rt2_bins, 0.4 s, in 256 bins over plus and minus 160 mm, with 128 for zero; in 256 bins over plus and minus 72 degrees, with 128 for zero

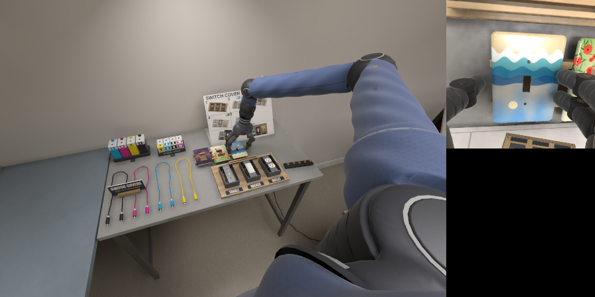R 754 -549 896, 3 11 -99, 26 96 12, 88, tips 0 -56 177, 15 54 178, -15 54 178. Base. Head -32 43. Camera 127 -54 1638, 62 -38 -69, -53 -85 0

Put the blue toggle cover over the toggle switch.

0 128 128 128 128 128 128 121 128 129 128 128 127 128 128 127 128 128 128 128 128 128
